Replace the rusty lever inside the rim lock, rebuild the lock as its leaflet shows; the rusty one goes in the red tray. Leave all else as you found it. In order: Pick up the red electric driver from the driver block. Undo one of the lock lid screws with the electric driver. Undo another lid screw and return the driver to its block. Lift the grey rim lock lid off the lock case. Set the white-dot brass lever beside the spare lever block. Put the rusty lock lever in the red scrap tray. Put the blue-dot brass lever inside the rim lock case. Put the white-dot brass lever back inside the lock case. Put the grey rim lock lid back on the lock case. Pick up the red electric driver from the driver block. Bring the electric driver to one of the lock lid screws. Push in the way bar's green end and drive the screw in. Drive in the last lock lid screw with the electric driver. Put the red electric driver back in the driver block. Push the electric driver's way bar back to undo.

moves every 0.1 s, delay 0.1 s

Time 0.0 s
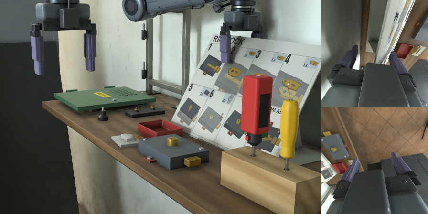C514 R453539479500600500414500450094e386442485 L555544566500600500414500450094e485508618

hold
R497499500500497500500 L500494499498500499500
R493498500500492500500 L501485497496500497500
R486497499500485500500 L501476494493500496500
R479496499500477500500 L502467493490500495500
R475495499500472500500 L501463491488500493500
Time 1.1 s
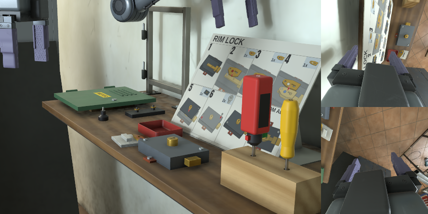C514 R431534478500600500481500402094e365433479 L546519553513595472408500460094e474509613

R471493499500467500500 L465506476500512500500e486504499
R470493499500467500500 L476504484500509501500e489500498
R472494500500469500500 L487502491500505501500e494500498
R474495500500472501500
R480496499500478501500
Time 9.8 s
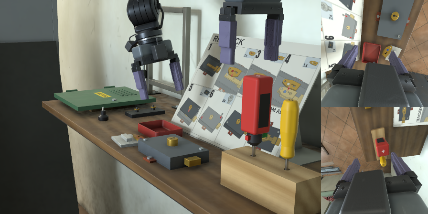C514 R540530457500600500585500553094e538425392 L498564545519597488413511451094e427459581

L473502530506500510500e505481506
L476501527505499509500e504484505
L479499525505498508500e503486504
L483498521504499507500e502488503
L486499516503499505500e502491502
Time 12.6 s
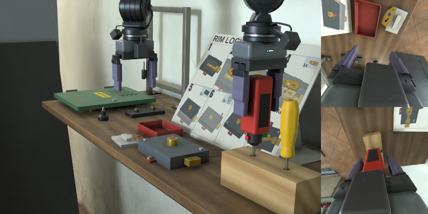C514 R546555462500600500584500554070e538439404 L483564563500600500414500450094e428448584

hold
hold
R500500500500500500460
R500500500500500500460
R500500500500500500490
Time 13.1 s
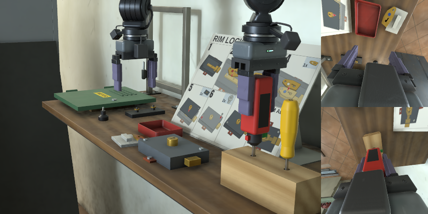C514 R546555462500600500584500554046e538439404 L483564563500600500414500450094e428448584

R500500500500500500490
R500500500500500500490
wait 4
R500494500
R500486500
R500474500
R501464500
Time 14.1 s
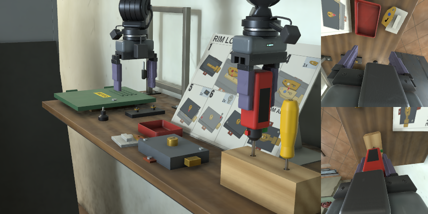C514 R546549462500600500584500554046e538436402 L483564563500600500414500450094e428448584

R501459500
R498460503e501475494
R483474518
R468491533
R459502542
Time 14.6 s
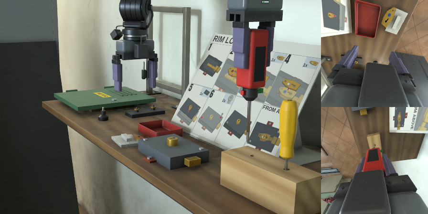C514 R539533469500600500584500554046e539428405 L483564563500600500414500450094e428449584

R459504542
R460505542e493508544
R459506542e489509548
R459506541e486509548
R460506541
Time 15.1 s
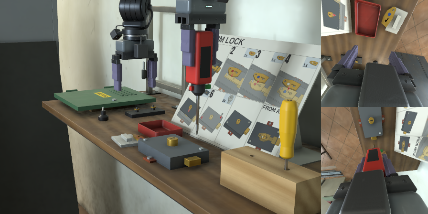C514 R516537493500600500584500554046e534433430 L483563563500600500414500450094e429448584

R460507541
R460507542
R463508538
R468508532
R478508522
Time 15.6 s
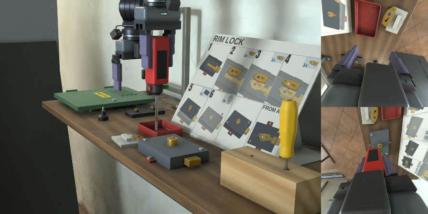C514 R495542514500600500584501554046e521441453 L483564563500600500414500450094e428448584

R487507514
R495504506
hold
hold
hold
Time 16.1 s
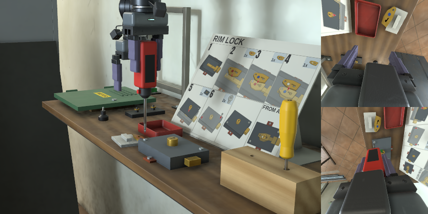C514 R492544517500600500584500554046e518443457 L483564563500600500414500450094e428448584

R500502501
R501506502
R501507501
R500506500
R500505500
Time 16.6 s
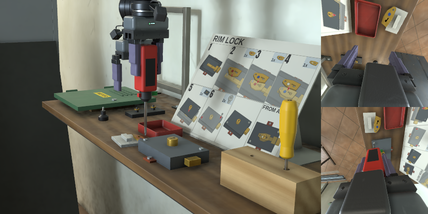C514 R492547518500600500584500554046e517445457 L483564563500600500414500450094e428448584

R500504500e498499503
R501503500
R500503500
R500504499
R500505499
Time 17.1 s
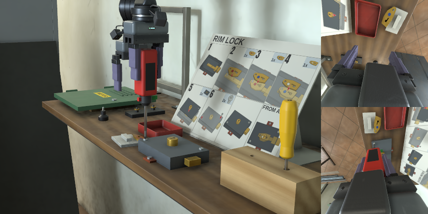C514 R492549518500600500584500554046e516445458 L483563563500600500414500450094e428448584

hold
hold
hold
hold
hold
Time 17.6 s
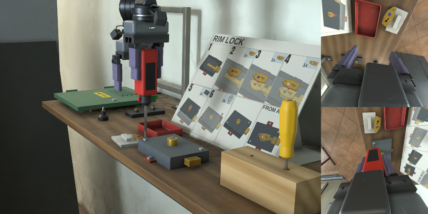C514 R492549518499600500584500554046e516445458 L483564563500600500414500450094e428448584

hold
hold
hold
hold
hold
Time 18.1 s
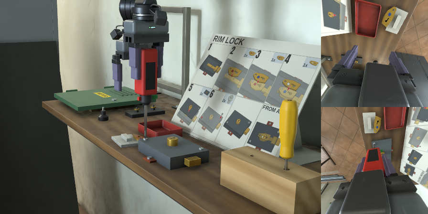C514 R492548518499600500584501553046e516445458 L483564563500600500414500450094e428448584

hold
hold
hold
R500506499
hold
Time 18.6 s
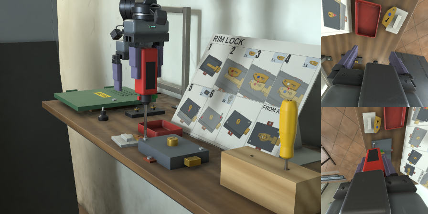C514 R492548518499600500584501554046e516444458 L483564563500600500414500450094e428448584

hold
hold
hold
R499507498
hold
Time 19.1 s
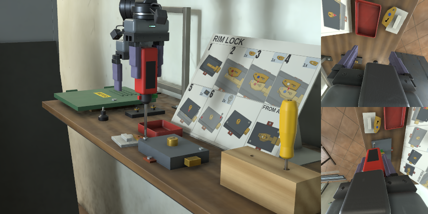C514 R492548518499600500584501553046e516444458 L483563563500600500414500450094e428448584

hold
R499507499
hold
hold
hold
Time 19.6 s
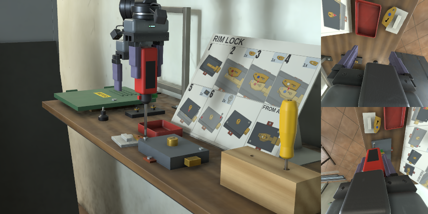C514 R492548518500600500584501554046e516444458 L483563563500600500414500450094e428448584

hold
R499506499
hold
hold
hold
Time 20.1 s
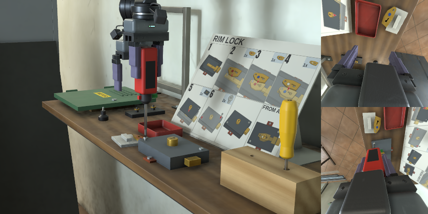C514 R492548518500600500584500554046e516444458 L483563563500600500414500450094e428448584

hold
hold
hold
hold
hold
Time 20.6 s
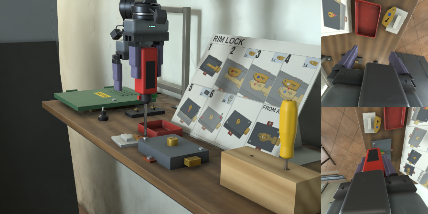C514 R492548518500600500584501554046e516444458 L483563563500600500414500450094e428448584

hold
hold
hold
hold
hold
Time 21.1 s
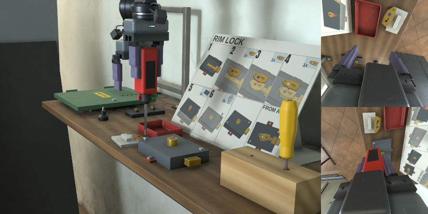C514 R492548518500600500584500554046e516444458 L483563563500600500414500450094e428448584

hold
hold
hold
hold
hold
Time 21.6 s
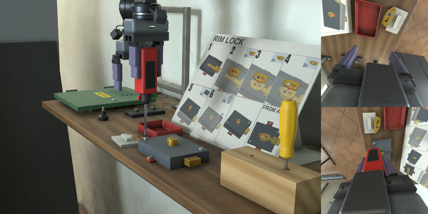C514 R492548518500600500584500554046e516444458 L483563563500600500414500450094e428448584

hold
hold
hold
hold
hold
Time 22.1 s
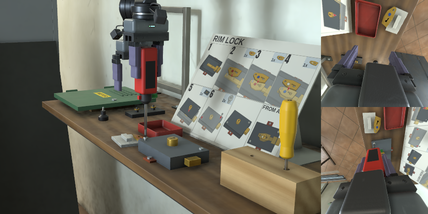C514 R492548518500600500584500554046e516444458 L483563563500600500414500450094e428448584

hold
R499504498
R499502498
R499499499
R499497499
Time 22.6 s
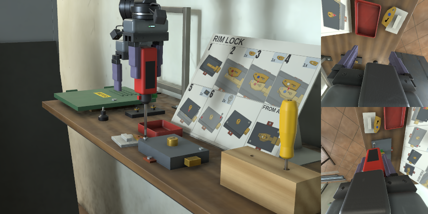C514 R492548518500600500584500554046e516444458 L483564563500600500414500450094e428448584

R499493500
R501489499
R513488493
R528489486
R542491479
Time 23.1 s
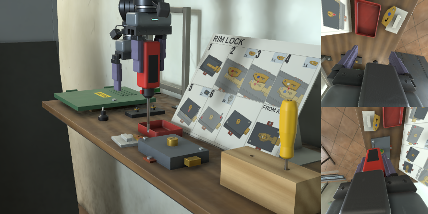C514 R497543515500600500584500554046e521441453 L483563563500600500414500450094e428448584

R550493475
R552496474e520489471
R546500477e515491475
R533503484500500499500e509496484
R519506490
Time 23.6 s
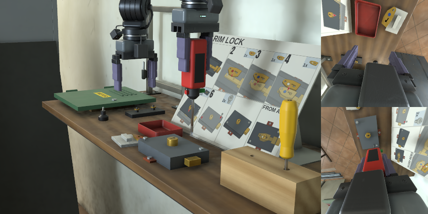C514 R522542502500600500584500554046e530437439 L483564563500600500414500450094e428448584

R508504496
hold
hold
hold
R500504500
R501509500
